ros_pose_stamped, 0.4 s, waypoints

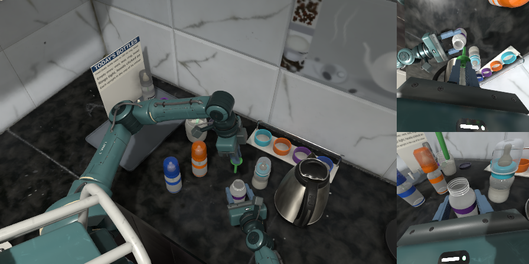R 501 217 69, 25 93 -26, 97 -26 0, 54. L 499 241 227, 20 -17 -96, 66 75 0, 13. Base. Camera 167 -205 998, 27 58 -77, 89 -45 -2
right_pose: {position: {x: 0.5011, y: 0.2170, z: 0.0690}, orientation: {x: -0.630, y: -0.485, z: -0.481, w: 0.370}}
right_gripper: {position: 0.0536}
left_pose: {position: {x: 0.4991, y: 0.2406, z: 0.2265}, orientation: {x: 0.349, y: 0.927, z: -0.046, w: 0.125}}
left_gripper: {position: 0.0129}
base: {forward: 0.0000, left: 0.0000, turn_left: 0.000}

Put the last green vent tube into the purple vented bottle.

right_pose: {position: {x: 0.5011, y: 0.2170, z: 0.0690}, orientation: {x: -0.630, y: -0.485, z: -0.480, w: 0.370}}
right_gripper: {position: 0.0458}
left_pose: {position: {x: 0.4973, y: 0.2141, z: 0.2049}, orientation: {x: 0.391, y: 0.911, z: -0.052, w: 0.123}}
left_gripper: {position: 0.0097}
base: {forward: 0.0000, left: 0.0001, turn_left: 0.000}
